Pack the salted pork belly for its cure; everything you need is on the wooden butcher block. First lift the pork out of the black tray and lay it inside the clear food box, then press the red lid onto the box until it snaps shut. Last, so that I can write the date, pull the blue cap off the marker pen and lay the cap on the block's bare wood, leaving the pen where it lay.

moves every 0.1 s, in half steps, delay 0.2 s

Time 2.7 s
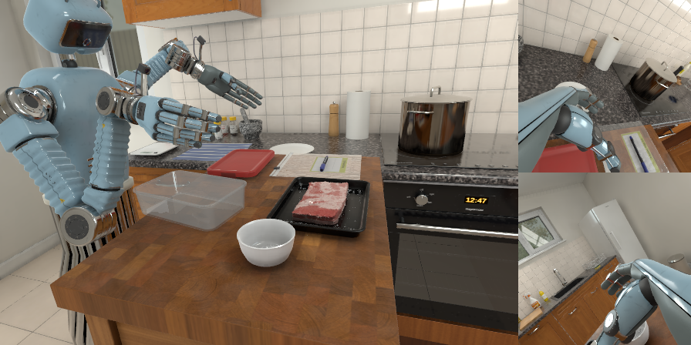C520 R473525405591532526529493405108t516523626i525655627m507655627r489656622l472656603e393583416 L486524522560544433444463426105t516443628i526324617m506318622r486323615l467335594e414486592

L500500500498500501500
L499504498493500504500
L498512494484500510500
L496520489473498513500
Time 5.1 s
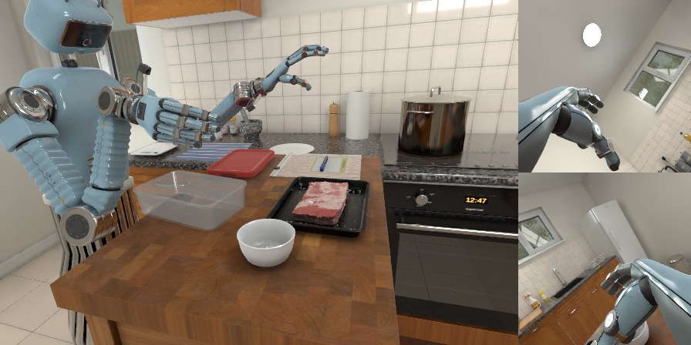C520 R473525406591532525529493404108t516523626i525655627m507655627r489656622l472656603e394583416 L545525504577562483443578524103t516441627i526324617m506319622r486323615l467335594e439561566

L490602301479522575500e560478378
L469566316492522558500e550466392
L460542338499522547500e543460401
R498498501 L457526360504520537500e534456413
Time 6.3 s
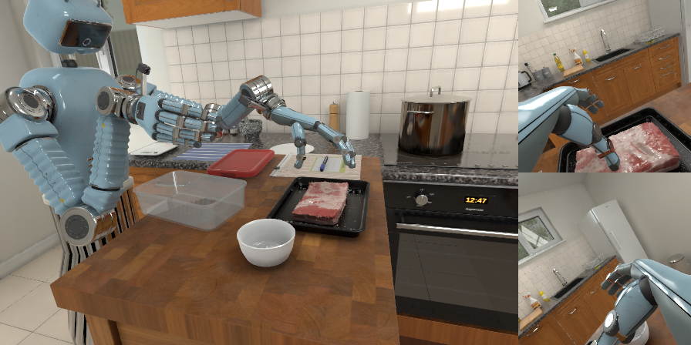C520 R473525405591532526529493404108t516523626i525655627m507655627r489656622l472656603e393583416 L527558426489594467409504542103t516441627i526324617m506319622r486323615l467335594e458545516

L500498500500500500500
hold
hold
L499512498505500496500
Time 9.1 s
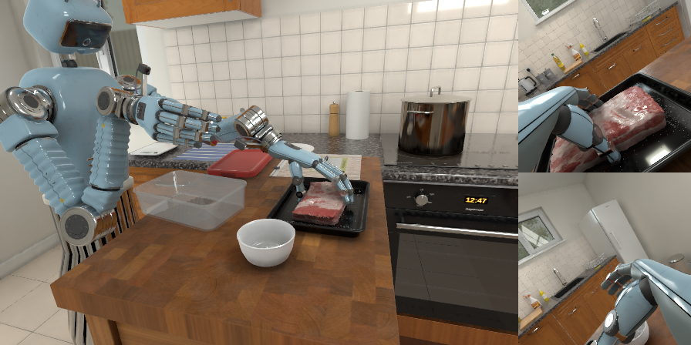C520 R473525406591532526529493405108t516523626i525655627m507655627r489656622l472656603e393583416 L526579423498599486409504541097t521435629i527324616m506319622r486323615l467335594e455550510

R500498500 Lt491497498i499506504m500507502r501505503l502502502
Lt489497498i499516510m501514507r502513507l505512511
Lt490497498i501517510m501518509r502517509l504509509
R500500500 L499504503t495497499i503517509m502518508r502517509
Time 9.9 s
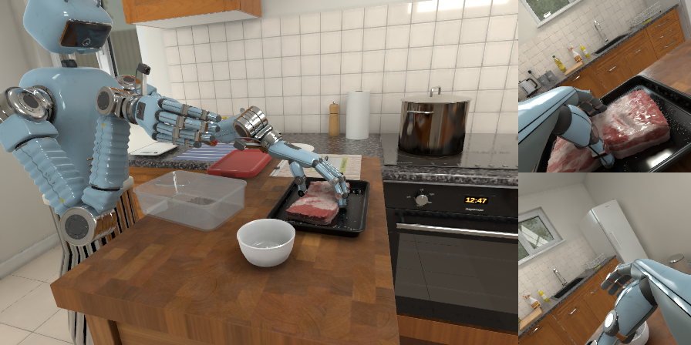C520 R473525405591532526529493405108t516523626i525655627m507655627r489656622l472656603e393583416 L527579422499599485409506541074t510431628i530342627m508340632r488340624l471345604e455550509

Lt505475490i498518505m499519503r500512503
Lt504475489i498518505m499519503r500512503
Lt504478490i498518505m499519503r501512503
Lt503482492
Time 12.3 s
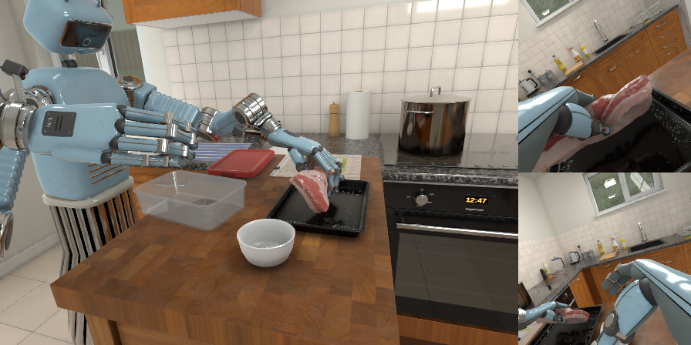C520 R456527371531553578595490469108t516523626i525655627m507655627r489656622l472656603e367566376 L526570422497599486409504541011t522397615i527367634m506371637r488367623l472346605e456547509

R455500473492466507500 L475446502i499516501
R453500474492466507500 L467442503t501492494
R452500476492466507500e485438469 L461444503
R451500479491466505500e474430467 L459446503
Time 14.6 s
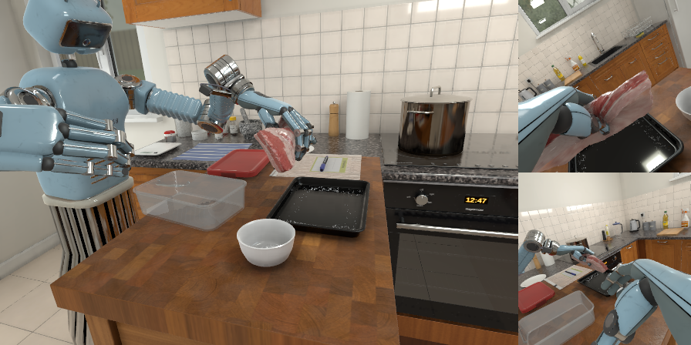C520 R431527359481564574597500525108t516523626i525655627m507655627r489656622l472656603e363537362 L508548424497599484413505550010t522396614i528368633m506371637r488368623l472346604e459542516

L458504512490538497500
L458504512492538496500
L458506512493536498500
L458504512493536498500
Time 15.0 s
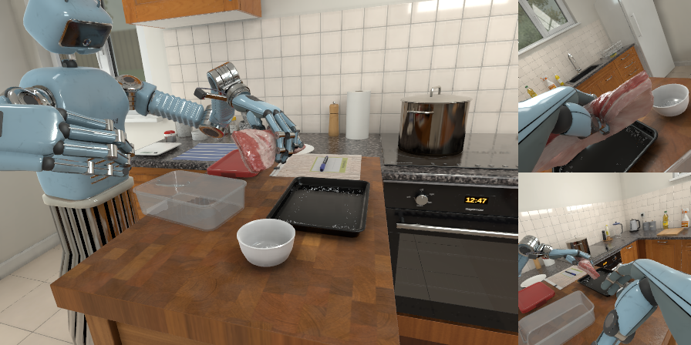C520 R431527359481564574597500525108t516523626i525655627m507655627r489656622l472656603e363537362 L500550426495598481428510569010t522396614i528368633m506371637r488368623l472346604e458547524

L458504512493536498500
L460504512493536498500
L460506512493538498500
L458506512493538498500
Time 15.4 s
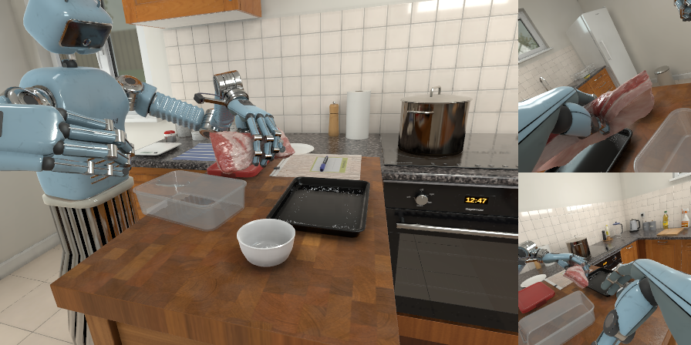C520 R431527359481564574597500525108t516523626i525655627m507655627r489656622l472656603e363537362 L489552429491597478453516587010t522396614i528368633m506371637r488368623l472346604e456552534

L458504512493536498500
L460504512494536500500
L460506512494536500500
L457506510493536498500
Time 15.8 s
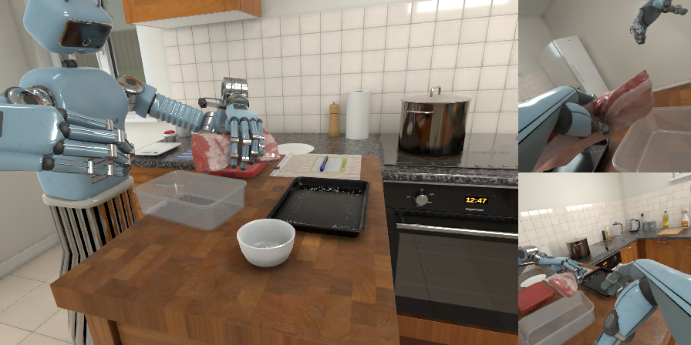C520 R431527359481564574597500525108t516523626i525655627m507655627r489656622l472656603e363537362 L481553431487596476476520595010t522396614i528368633m506371637r488368623l472346604e454554537

L457506510493538498500
L460506512493538498500
L460506512493536498500
L460504512493536498500
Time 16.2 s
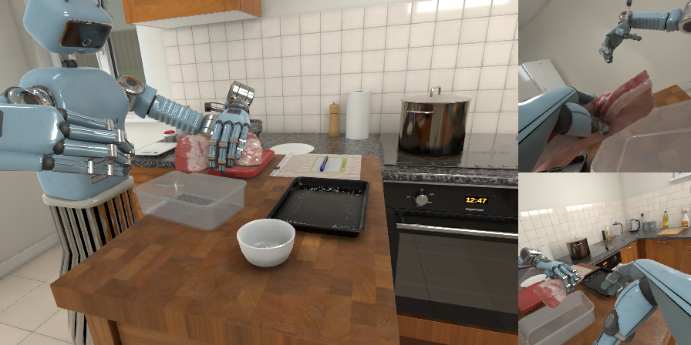C520 R431527359481565574597500525108t516523626i525655627m507655627r489656622l472656603e363537362 L472555433482595476504525597010t522396614i528368633m506371637r488368623l472346604e453557537

L463504510495534497500
L471502508496526499500
L479500505497518499500i498516501
L489498504
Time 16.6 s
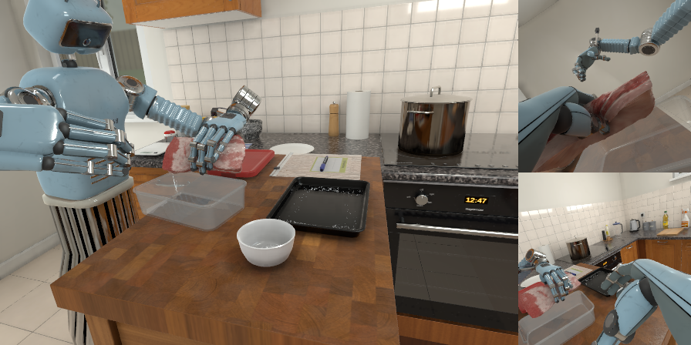C520 R431527359481565574597500525108t516523626i525655627m507655627r489656622l472656603e363537362 L463557435477594476530530591010t522396614i528368633m506371637r488368623l472346604e452559534

L494498502500502500500
hold
hold
L487506486504504499500
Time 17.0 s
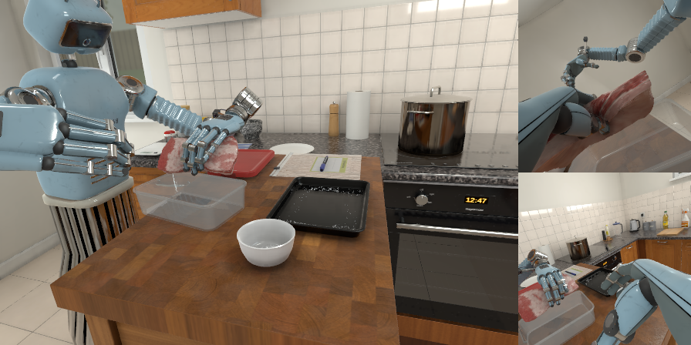C520 R431527359481565574597500525108t516523626i525655627m507655627r489656622l472656603e363537362 L460557436476594477538531587010t522396614i528368633m506371637r488368623l472346604e452559532

L475516468507508496500
L471526463511508494500
L475532468510508492500
L480542477510506492500
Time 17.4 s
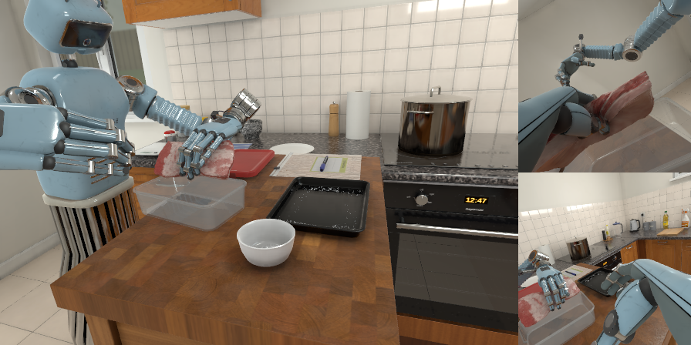C520 R431527359481565574597500525108t516523626i525655627m507655627r489656622l472656603e363537362 L458560433476595481541528587010t522396614i528368633m506371637r488368623l472346604e452559529

L484546484510502492500
L488544489511502494500
L491538492511502494500
L493530492508500493500
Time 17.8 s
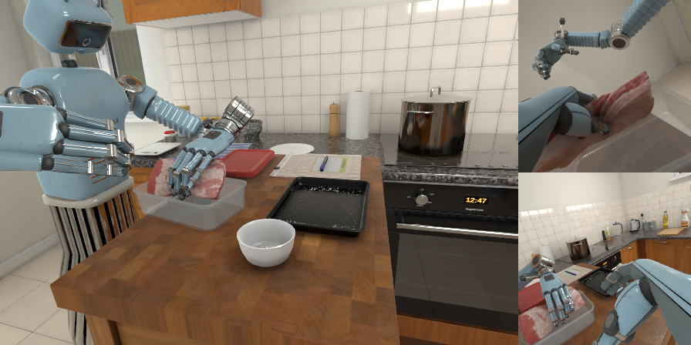C520 R431527359481565574597500525108t516523626i525655627m507655627r489656622l472656603e363537362 L453571427481598491546517587010t522396614i528368633m506371637r488368623l472346604e452559524

L496522493506500494500
L497510497503500497500l499498498
L498502501502500499500l498495495
Lm500505500
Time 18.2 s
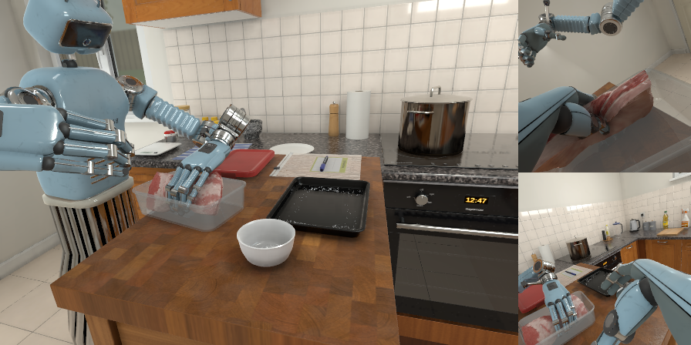C520 R431527359481565574597500525108t516523626i525655627m507655627r489656622l472656603e363537362 L452578425486599498547509588010t522396614i528368633m506371637r488368623l472346605e452559522

Lm500509500
Lt498509506i497495496r500496499
Lt498523511i497493495m499505500l498495496
Lt500522510m499500500
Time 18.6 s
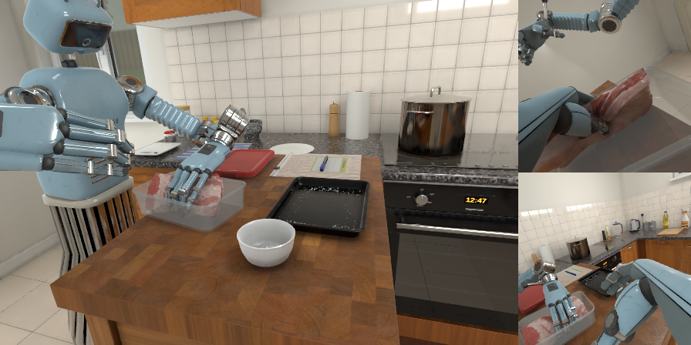C520 R431527359481565574597500525108t516523626i525655627m507655627r489656622l472656603e363537362 L452578426486599498547509588012t522398615i527366632m506373637r488367623l471345604e452559522

Lt500521507i500501497m500496500
L500498500t499522505m500493500
Lt497522503m501493500l499497497
Lt497520502
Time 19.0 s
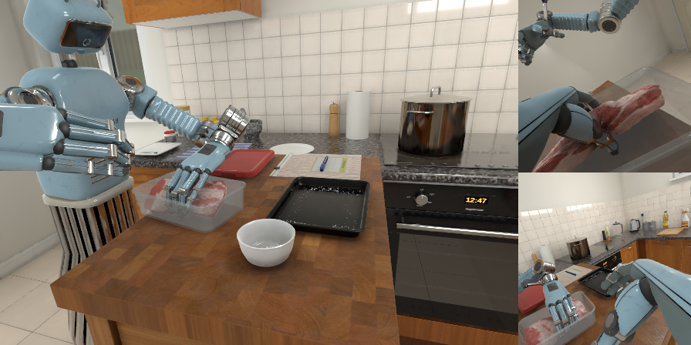C520 R431527359481565574597500525108t516523626i525655627m507655627r489656622l472656603e363537362 L452578426486599498547509588052t521432628i525360627m506366637r488362622l470342601e452559522

Lt497518500i500504501m502502501
Lt497518499m501505500l499498498
Lt497518498m500505499
Lt498517497m499505498
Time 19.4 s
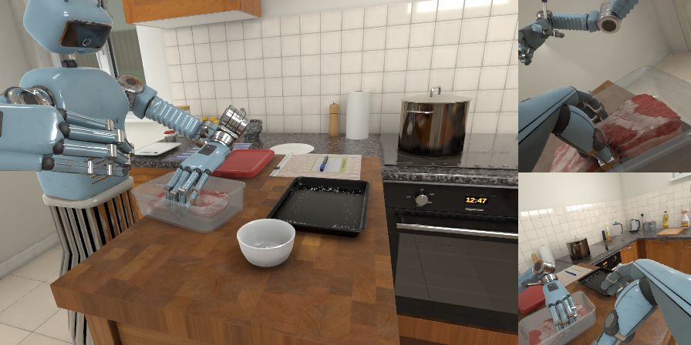C520 R431527359481565574597500525108t516523626i525655627m507655627r489656622l472656603e363537362 L452578426486599498547509588082t518461629i525362627m507363637r488363622l469341601e452559522

Lt498517496m499503499l499497497
L500502500t499511497
L501500502
L501502502t500501500i500488500m500490495r500487500l503505504
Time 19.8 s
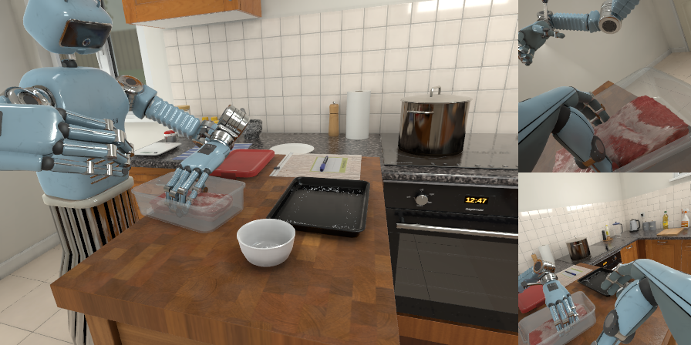C520 R431527359481565574597500525108t516523626i525655627m507655627r489656622l472656603e363537362 L452577425486599498546509588094t515476627i525363628m506367635r488364622l469342601e452559522

L501484502t501502499i500481500m501476490r500484500l504503502
L499458503t502502499m501474489
L498430501t501505497m501478491r500491500l500497498
L499416503500500500500t501509496m500483493
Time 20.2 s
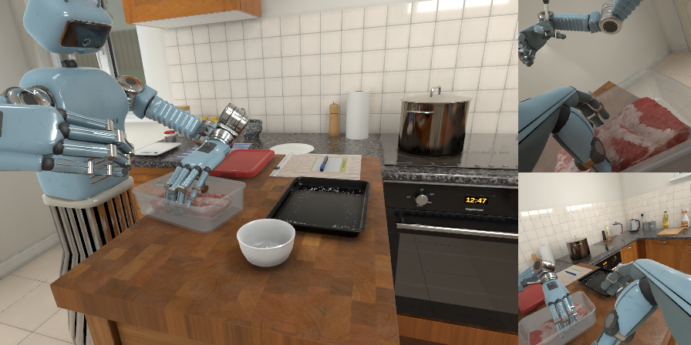C520 R431528359481565574597500525108t516523626i525655627m507655627r489656622l472656603e363537362 L452574426485599498546509588107t516472628i525346628m506352629r488349622l474348606e453558522

L510412516501492508500t500510496m500491497
L522416533499484517500t500509497m500503503
L529434543498480524500t499500501m500508505
L533456548498478526500t500495502m500508504
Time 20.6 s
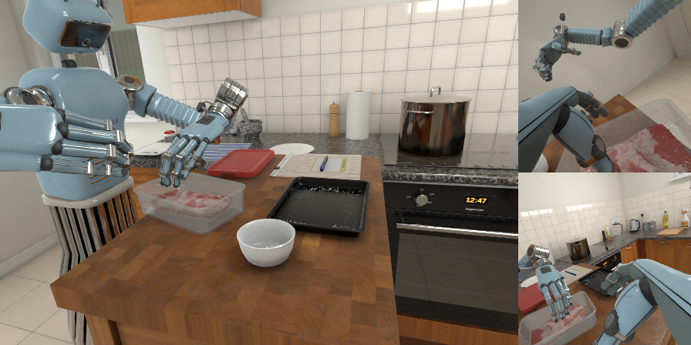C520 R431528359481564574597500525108t516523626i525655627m507655627r489656622l472656603e363537362 L453557428481598497542511590108t517482624i525345628m507335622r488344623l472345603e456552521

L535476547497478528500e496506550
L537484547497478528500t500496501e492512551
L538490549499476528500m500501500
L536492549498476526500
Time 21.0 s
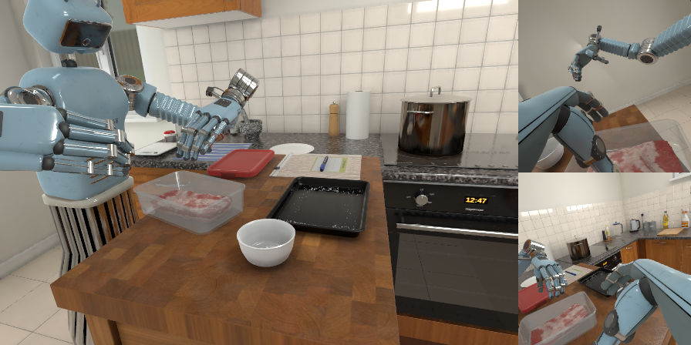C520 R431527359481564574597500525108t516523626i525655627m507655627r489656622l472656603e363537362 L460548437463592490524520595108t517479626i525345628m507344627r488344623l472344603e456551531

L536494549498476526500
L536494549498476526500
L534496552498474524500
L533496554499472522500
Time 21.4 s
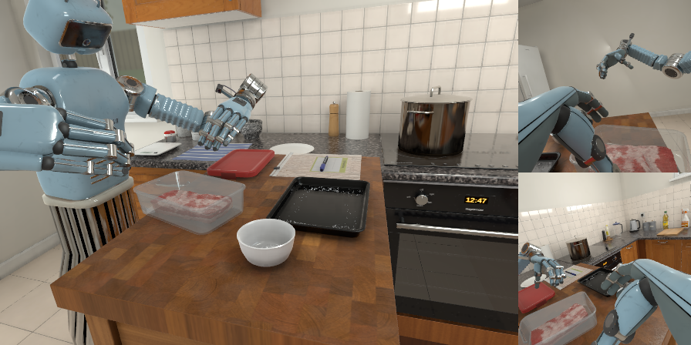C520 R431527359481564574597500525108t516523626i525655627m507655627r489656622l472656603e363537362 L468545449447582479498524597108t517476627i525345628m507345627r488344623l472344603e452555544

L533498559499470517500
L531502561501468515500
L528504564501466510500
L526506565504466505500
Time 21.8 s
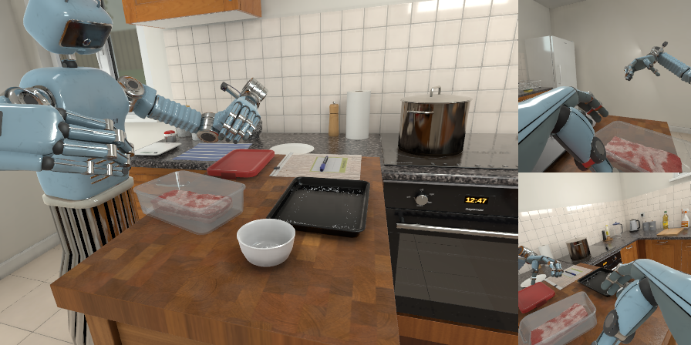C520 R431527359481564574597500525108t516523626i525655627m507655627r489656622l472656603e363537362 L475545461442574465472523593108t517476627i525345628m507345627r488344623l472344603e446558557

L522508564506466500500
L517510562507466496500
L514512559509468490500
L513514557511468488500
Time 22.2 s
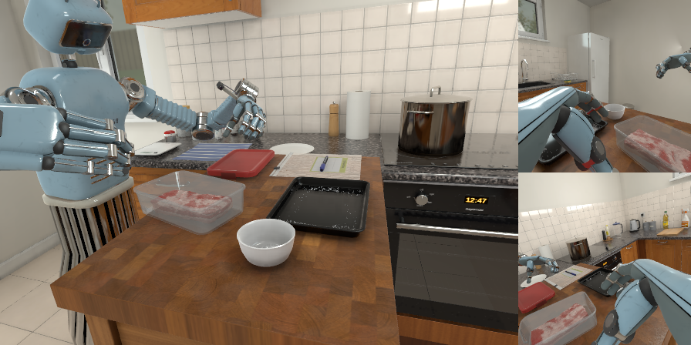C520 R431527359481564574597500525108t516523626i525655627m507655627r489656622l472656603e363537362 L481547475453575453448519583108t517476627i525345628m507345627r488344623l472344603e437558572

L512514555511468488500
L510514554511470488500
L509518552510470486500
L509522552510470486500
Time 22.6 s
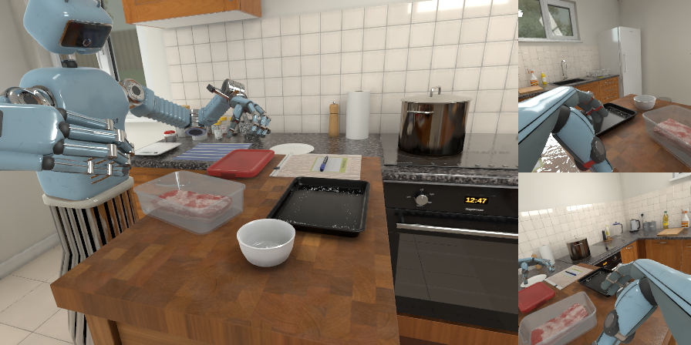C520 R431527359481564574597500525108t516523626i525655627m507655627r489656622l472656603e363537362 L485550487472582450430519569108t517476627i525345628m507345627r488344623l472344603e426556584

L509528552513470487500
L508534550513470487500
L509542545510470486500
L508550544511472488500
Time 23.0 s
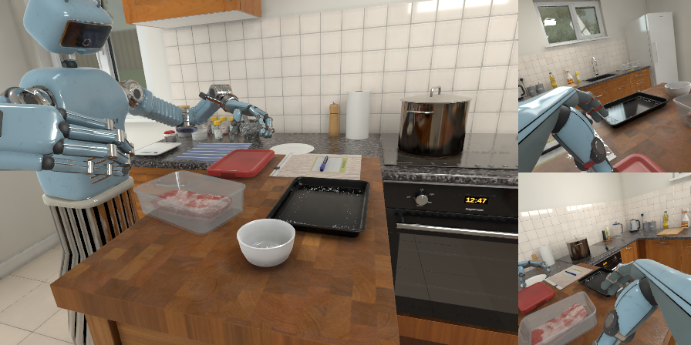C520 R431527359481564574597500525108t516523626i525655627m507655627r489656622l472656603e363537362 L488556498493588453418522553108t517476627i525345628m507345627r488344623l472344603e414556591

L508548535509478490500
L506540525506484494500
L503524514503490497500
hold
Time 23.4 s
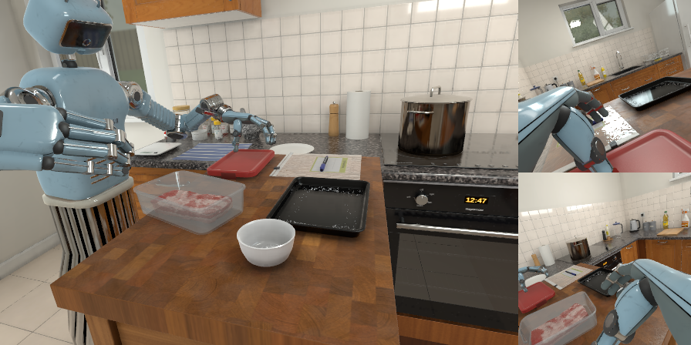C520 R431527359481565574597500525108t516523626i525655627m507655627r489656622l472656603e363537362 L490565506507590458412526540108t517476627i525345628m507345627r488344623l472344603e406561592

L500502500
hold
hold
hold
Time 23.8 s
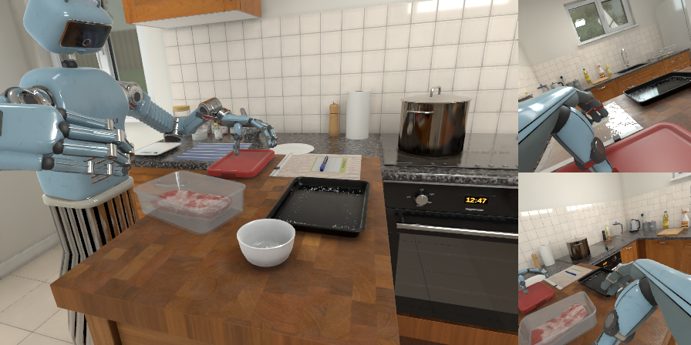C520 R431527359481565574597500525108t516523626i525655627m507655627r489656622l472656603e363537362 L490567507509591459411526538108t517476627i525345628m507345627r488344623l472344603e403564591

hold
L500500500
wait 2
L500500500t500501500
Lt500494501
Lt498485503
Lt496483503
Lt496475502
Lt499472500
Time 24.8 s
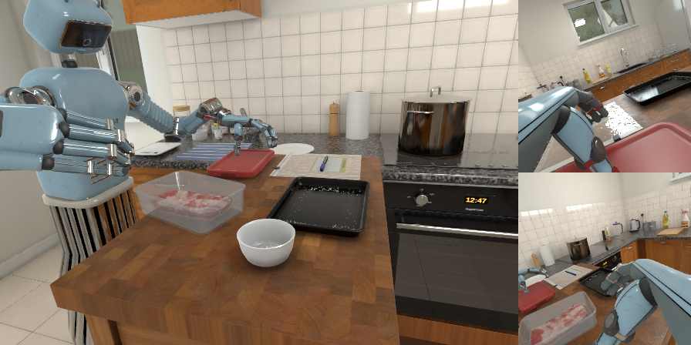C520 R431527359481565574597500525108t516523626i525655627m507655627r489656622l472656603e363537362 L490568507509591459411526538105t515466629i525345628m507345627r488344623l472344603e404564591

Lt502470497
Lt504470494
Lt505472492
Lt505475490
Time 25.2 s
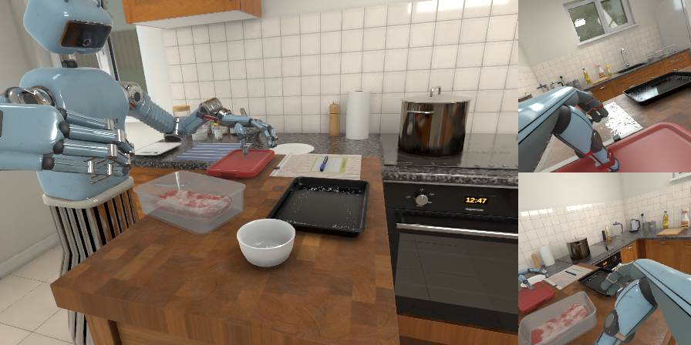C520 R431527359481565574597500525108t516523626i525655627m507655627r489656622l472656603e363537362 L490568507509591459411526538076t513437629i525345628m507345627r488344623l472344603e404564591

Lt505476488
Lt504479488
Lt502492494
Lt500499500
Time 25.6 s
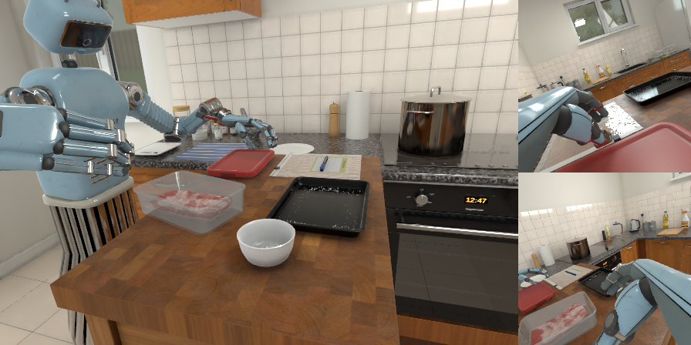C520 R431527359481565574597500525108t516523626i525655627m507655627r489656622l472656603e363537362 L490568507509591459411526538042t519404619i525345628m507345627r488344623l472344603e404564591

hold
Lt499503503
Lt501497497
Lt502495495
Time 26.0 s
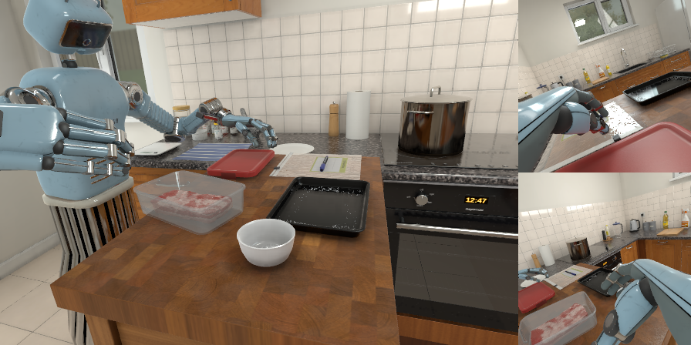C520 R431527359481565574597500525108t516523626i525655627m507655627r489656622l472656603e363537362 L490568507509591459411526538034t521395615i525345628m507345627r488344623l472344603e404564591

Lt502493493
Lt502493492
hold
hold
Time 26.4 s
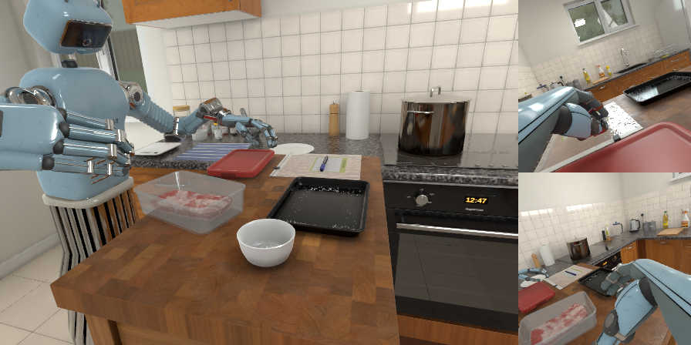C520 R431527359481565574597500525108t516523626i525655627m507655627r489656622l472656603e363537362 L490568507509591459411526538029t522390610i525345628m507345627r488344623l472344603e404564591

Lt501498497
hold
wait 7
L500512500507498496500
L499526498512496492500
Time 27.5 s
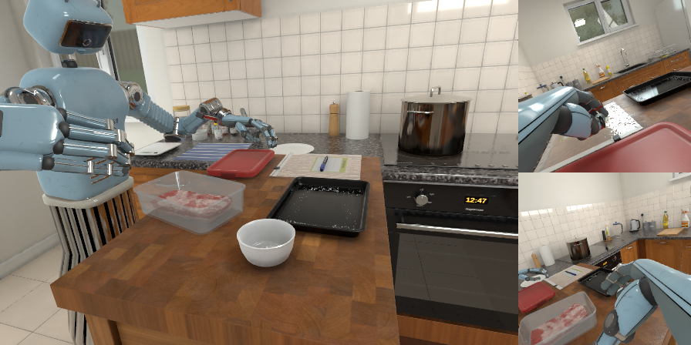C520 R431527359481565574597500525108t516523626i525655627m507655627r489656622l472656603e363537362 L490568507509591459411526538023t525384602i525345628m507345627r488344623l472344603e404564591

L499536498516494490500
L499542498520494489500
L497542499518494490500
L497540499513496494500
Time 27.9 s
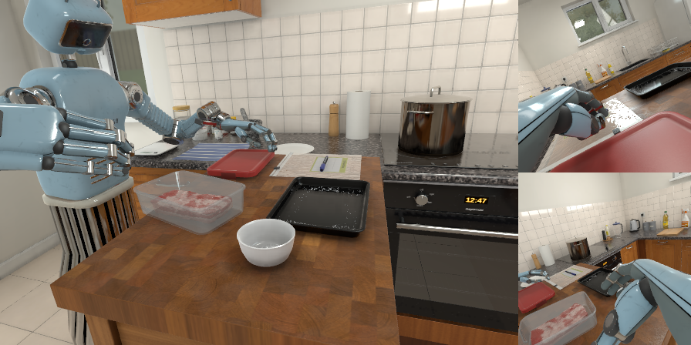C520 R431527359481565574597500525108t516523626i525655627m507655627r489656622l472656603e363537362 L491574507516594468411528537023t525384602i525345628m507345627r488344623l472344603e402569587

L497534499
L500528500502500499500
L501516502
hold
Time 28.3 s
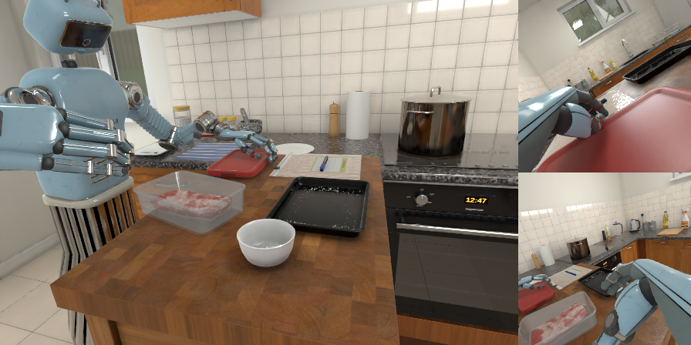C520 R431527359481565574597500525108t516523626i525655627m507655627r489656622l472656603e363537362 L491581507520595476412528537023t525384602i525345628m507345627r488344623l472344603e399572585

Lt499500500
Lt499499501
Lt499499501i500505500m500507500r501507500
Li501511502m500519503r501514503
